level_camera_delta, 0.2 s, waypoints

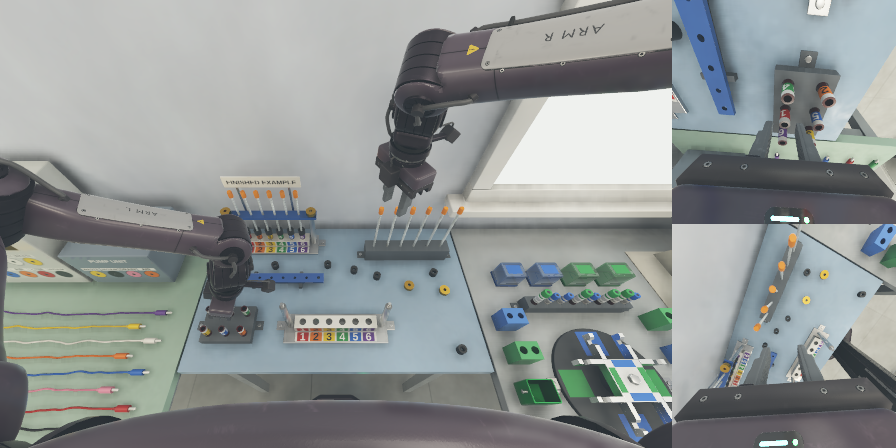R 125 421 383, -1 100 0, 50 0 -86, 38. L -280 660 249, -35 94 0, 0 0 -100, 32. Base. Head 0 52. Camera 1584, 0 79 61, 100 0 0

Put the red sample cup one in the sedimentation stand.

R500500500 L498517500 B500500500
